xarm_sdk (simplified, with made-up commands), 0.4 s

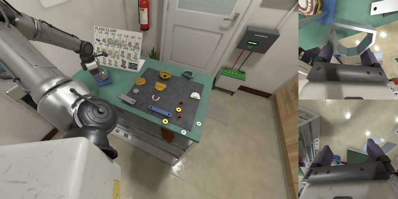R 479 -336 300, 0 0 -100, 0 -100 0, 94. L -94 686 178, 1 0 -100, 45 -89 0, 75. Base. Head 83 53. Camera 169 74 677, 7 60 -80, 99 -12 0
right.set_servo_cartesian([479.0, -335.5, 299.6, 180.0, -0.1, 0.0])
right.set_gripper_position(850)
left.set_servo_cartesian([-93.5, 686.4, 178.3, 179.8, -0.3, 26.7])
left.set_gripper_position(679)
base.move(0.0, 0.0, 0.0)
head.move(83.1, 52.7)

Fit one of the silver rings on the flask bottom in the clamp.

right.set_servo_cartesian([478.8, -335.5, 299.3, 180.0, 0.0, 0.0])
left.set_servo_cartesian([-194.7, 734.6, 168.2, 180.0, 0.0, 20.8])
left.set_gripper_position(589)
head.move(83.0, 52.7)
